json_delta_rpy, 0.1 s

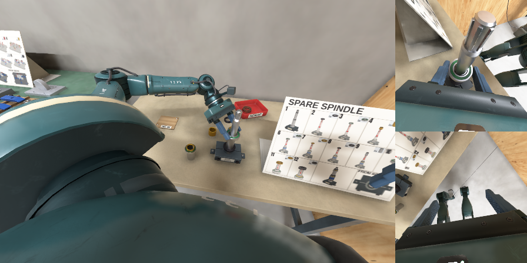R 387 -155 274, 0 0 -100, 0 -100 0, 110. L 421 215 139, -5 -79 -62, -100 7 -1, 53. Base. Head 46 46. Camera 85 58 504, 48 50 -72, 72 -69 0

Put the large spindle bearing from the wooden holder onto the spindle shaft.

{"left": {"position": {"x": 0.2, "y": 0.0, "z": -6.7}, "grip": 0.40}}
